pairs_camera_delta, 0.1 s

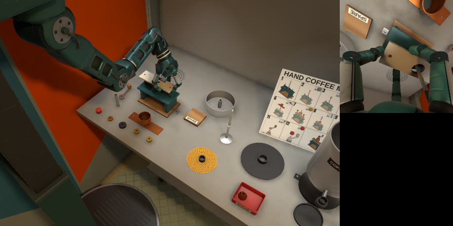R -11 -123 1269, 1 65 76, -80 -45 40, 57, tips 0 -36 152, 32 19 152, -32 19 152. Base. Camera 1774, -2 -66 -75

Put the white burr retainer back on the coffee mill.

position x=+0 y=+2 z=+3 rotation rx=+0.1 ry=+0.0 rz=+0.0 grip=-15 thumb thumb_x=+0 thumb_y=+16 thumb_z=-5 index index_x=-23 index_y=-12 index_z=-9 middle middle_x=+23 middle_y=-11 middle_z=-8 | base forward=+0 left=+0 turn_left=+0.0
